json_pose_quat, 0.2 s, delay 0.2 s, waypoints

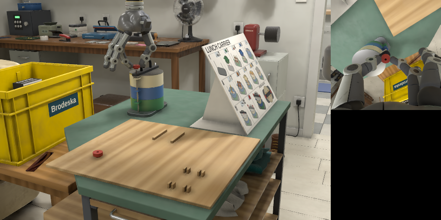R 778 0 195, 2 2 -100, 54 84 2, 22, tips 0 -24 175, 30 95 176, 0 21 177, -30 97 176. Base. Camera 59 1044 415, 48 -83 -30, -87 -50 -2
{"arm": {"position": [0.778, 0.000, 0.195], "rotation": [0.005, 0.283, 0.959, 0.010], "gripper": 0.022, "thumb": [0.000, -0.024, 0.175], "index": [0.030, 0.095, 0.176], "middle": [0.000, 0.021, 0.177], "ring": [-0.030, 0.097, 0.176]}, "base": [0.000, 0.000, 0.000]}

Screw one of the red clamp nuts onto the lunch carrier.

{"arm": {"position": [0.778, 0.000, 0.185], "rotation": [0.004, 0.288, 0.958, 0.006], "gripper": 0.008, "thumb": [0.000, -0.018, 0.173], "middle": [0.000, 0.013, 0.175]}, "base": [0.000, 0.000, 0.001]}
